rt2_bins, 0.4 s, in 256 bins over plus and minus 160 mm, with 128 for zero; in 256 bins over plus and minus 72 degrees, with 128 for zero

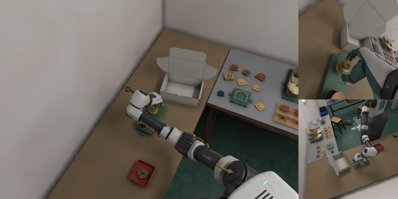R 466 -589 887, 0 0 -100, -41 -91 0, 56, tips 14 12 124, 24 82 125, 6 83 125, -10 40 63, -21 39 58. Base. Camera 204 145 2051, 21 -54 -82, -95 -30 -4

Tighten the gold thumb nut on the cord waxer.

0 128 128 151 128 128 133 108 128 128 128 128 128 128 128 127 128 128 128 129 128 128 129 128 128 128
